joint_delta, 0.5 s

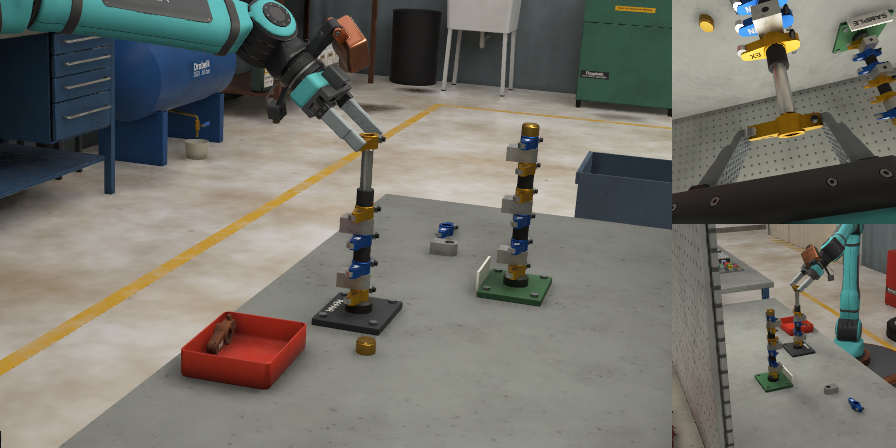R joints -69 -8 107 -47 55 71, 408 525 294, 73 23 -64, -29 96 1, 82. Camera 1331 -882 615, -55 79 -26, 81 58 5

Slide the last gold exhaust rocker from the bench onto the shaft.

R499501516491489515490
